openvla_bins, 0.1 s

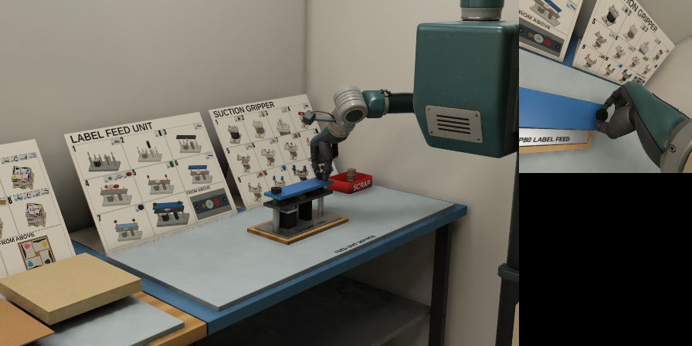R 160 2 1781, 0 96 27, -41 -24 88, 14, tips 17 25 125, 16 64 125, 6 45 63, -10 43 56, -22 42 51. Base. Camera 597, 0 -97 -26

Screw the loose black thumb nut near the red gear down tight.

128 128 128 128 88 118 51 128 126 128 128 132 128 128 128 129 128 128 128 128 128 129 128 128 128
